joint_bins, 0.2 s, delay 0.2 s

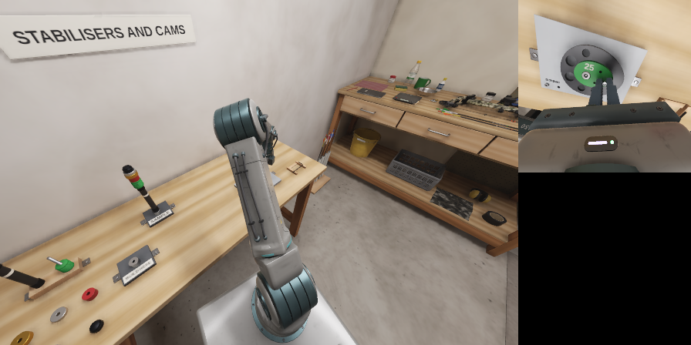R joints 2 37 -34 98 27 53 99, 530 -233 53, 0 2 -100, 55 -84 -1, 7. Torso joints 448. Base. Camera -5 108 645, 63 -37 -68, -51 -86 0

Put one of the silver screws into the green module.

117 134 111 129 142 132 193 1 128 128 128 128
